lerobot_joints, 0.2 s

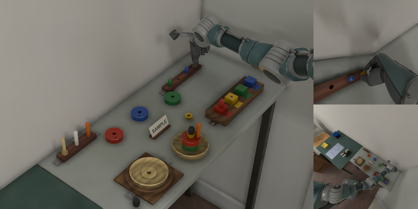R joints 28 49 10 37 10 -53 41, 447 -751 35, -1 -1 -100, 26 -96 1, 2, tips 15 34 125, 16 59 126, 6 43 74, -10 40 66, -21 39 59. Torso joints 771. Base. Camera 310 770 1077, 14 -76 -63, -98 -19 2
{"j1.pos": 28.2, "j2.pos": 49.0, "j3.pos": 10.3, "j4.pos": 36.6, "j5.pos": 10.4, "j6.pos": -53.0, "j7.pos": 41.3, "grip.pos": 2, "thumb_x.pos": 15.0, "thumb_y.pos": 34.1, "thumb_z.pos": 124.6, "index_x.pos": 15.7, "index_y.pos": 59.5, "index_z.pos": 126.1, "middle_x.pos": 6.2, "middle_y.pos": 43.1, "middle_z.pos": 74.3, "ring_x.pos": -9.6, "ring_y.pos": 40.0, "ring_z.pos": 65.7, "little_x.pos": -21.2, "little_y.pos": 39.2, "little_z.pos": 59.4, "t1.pos": 770.7, "forward.pos": 0.0, "left.pos": 0.0, "turn_left.pos": 0.0}

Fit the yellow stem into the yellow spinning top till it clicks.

{"j1.pos": 28.1, "j2.pos": 49.1, "j3.pos": 10.4, "j4.pos": 37.0, "j5.pos": 10.6, "j6.pos": -53.4, "j7.pos": 41.1, "grip.pos": 0, "thumb_x.pos": 15.0, "thumb_y.pos": 37.1, "thumb_z.pos": 123.6, "index_x.pos": 16.6, "index_y.pos": 55.6, "index_z.pos": 124.8, "middle_x.pos": 6.2, "middle_y.pos": 43.1, "middle_z.pos": 71.3, "ring_x.pos": -9.6, "ring_y.pos": 40.0, "ring_z.pos": 62.7, "little_x.pos": -21.2, "little_y.pos": 39.2, "little_z.pos": 57.4, "t1.pos": 770.7, "forward.pos": 0.0, "left.pos": 0.0, "turn_left.pos": 0.0}
